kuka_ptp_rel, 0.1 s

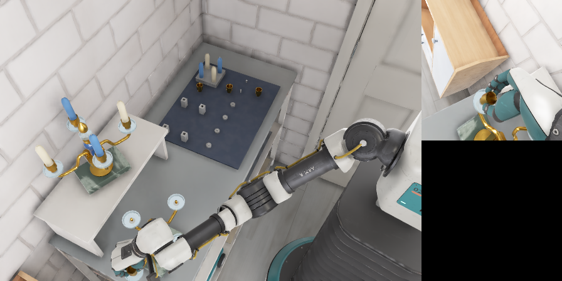R joints 39 32 61 7 -73 30, 555 -571 174, -3 2 -100, 70 -71 -3, 20, tips 16 28 124, 25 64 125, 6 63 125, -10 43 56, -22 42 51. Torso joints 458. Base. Camera 675 -194 1272, -47 -33 -82, -57 82 -1

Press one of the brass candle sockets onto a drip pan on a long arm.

GRIP(23.7)
SET_thumb({thumb_x 0.0, thumb_y -2.4, thumb_z 0.0})
SET_index({index_x 0.3, index_y 2.1, index_z 0.0})
SET_middle({middle_x 0.1, middle_y 2.1, middle_z 0.1})
